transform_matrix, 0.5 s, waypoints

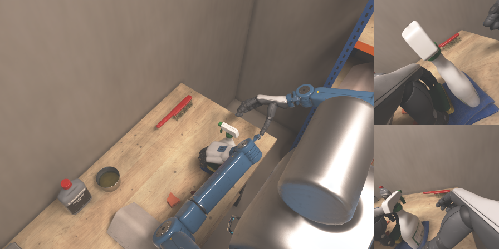R 421 -524 181, 12 75 -65, 99 -14 2, 124, tips 22 -6 177, 30 139 179, 5 140 178, -18 140 173, -39 140 149. L 441 -293 89, 0 1 -100, -100 -10 0, 82, tips 22 -14 177, 30 -117 178, 6 -116 178, -18 -111 173, -39 -113 155. Camera 123 358 1401, 35 -46 -82, -79 -62 1
right matrix: 0.075 0.990 0.120 0.421 0.642 -0.140 0.754 -0.524 0.763 0.021 -0.646 0.181; gripper: 0.124; thumb: 0.022 -0.006 0.177; index: 0.030 0.139 0.179; middle: 0.005 0.140 0.178; ring: -0.018 0.140 0.173; little: -0.039 0.140 0.149
left matrix: 0.100 -0.995 0.004 0.441 -0.995 -0.100 0.008 -0.293 -0.008 -0.004 -1.000 0.089; gripper: 0.082; thumb: 0.022 -0.014 0.177; index: 0.030 -0.117 0.178; middle: 0.006 -0.116 0.178; ring: -0.018 -0.111 0.173; little: -0.039 -0.113 0.155

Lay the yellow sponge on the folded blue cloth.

right matrix: 0.075 0.990 0.121 0.421 0.642 -0.141 0.754 -0.524 0.763 0.021 -0.646 0.181; index: 0.030 0.139 0.178; little: -0.039 0.140 0.150
left matrix: 0.099 -0.995 0.003 0.444 -0.995 -0.099 0.008 -0.307 -0.008 -0.004 -1.000 0.055; gripper: 0.066; thumb: 0.022 -0.017 0.177; index: 0.030 -0.116 0.178; middle: 0.006 -0.115 0.178; little: -0.039 -0.114 0.155
